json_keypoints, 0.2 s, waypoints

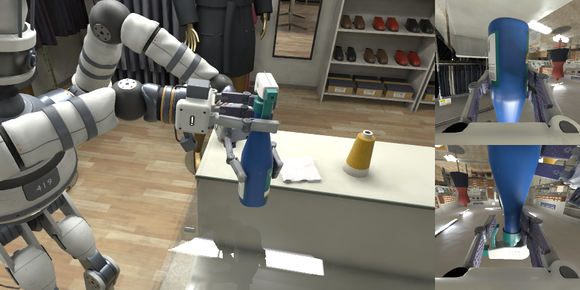R 594 162 254, 86 49 -10, -50 87 0, 46. L 591 162 140, 75 -59 -31, 62 79 -1, 59. Camera 766 -275 507, -43 71 -56, 85 53 2
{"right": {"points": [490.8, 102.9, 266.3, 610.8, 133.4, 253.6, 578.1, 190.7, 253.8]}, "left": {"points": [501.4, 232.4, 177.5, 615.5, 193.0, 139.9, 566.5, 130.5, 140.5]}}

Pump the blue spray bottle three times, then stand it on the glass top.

{"right": {"points": [490.8, 102.7, 266.9, 607.9, 138.2, 254.4, 581.3, 185.0, 254.4]}, "left": {"points": [500.1, 232.9, 179.0, 610.7, 188.7, 142.1, 568.7, 135.5, 142.1]}}
